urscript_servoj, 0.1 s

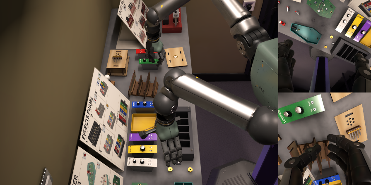R joints -11 117 -23 98 -54 24 -43, 357 -620 143, -5 3 -100, -81 58 6, 13, tips 0 -16 145, 23 14 147, 0 14 147, -23 14 147. L joints 122 3 -108 74 -84 34 -112, 564 -2 328, 0 0 -100, 0 -100 0, 126, tips 0 76 145, 23 -74 147, 0 -74 147, -23 -74 147. Torso joints 766. Base. Camera 808 568 1304, -18 -64 -74, -94 34 -6
servoj([-0.1967, 2.0464, -0.4088, 1.7034, -0.9403, 0.4227, -0.7507]) # right
rq_move(229) # right
set_thumb([0.000, -0.016, 0.145]) # right
set_index([0.023, 0.014, 0.147]) # right
set_middle([0.000, 0.014, 0.147]) # right
set_ring([-0.023, 0.014, 0.147]) # right
servoj([2.1213, 0.0544, -1.8879, 1.2963, -1.4619, 0.6017, -1.9559]) # left
rq_move(0) # left
set_thumb([0.000, 0.076, 0.145]) # left
set_index([0.023, -0.074, 0.147]) # left
set_middle([0.000, -0.074, 0.147]) # left
set_ring([-0.023, -0.074, 0.147]) # left
set_torso([0.766])
set_base([0.000, 0.000, 0.0000])

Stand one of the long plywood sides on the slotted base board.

servoj([-0.1863, 2.0432, -0.4249, 1.6991, -0.9347, 0.4249, -0.7596]) # right
rq_move(228) # right
set_thumb([0.000, -0.017, 0.145]) # right
servoj([2.1244, 0.0475, -1.8836, 1.2992, -1.4644, 0.6010, -1.9465]) # left
set_base([0.020, 0.028, 0.0571])
